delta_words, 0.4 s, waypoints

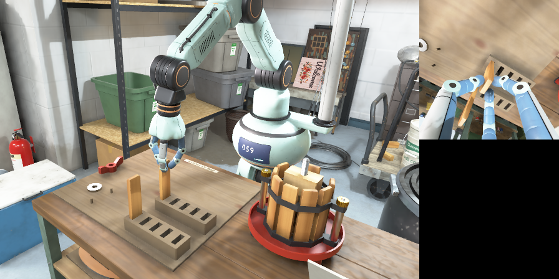R -103 396 745, -6 100 5, 81 8 -58, 17, tips 0 -18 147, 11 7 147, -15 9 146. Base. Camera 549, 2 39 92, 100 -4 0

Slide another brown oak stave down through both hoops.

R right 0 close 17t500518491i483489488m520488490 B500500500
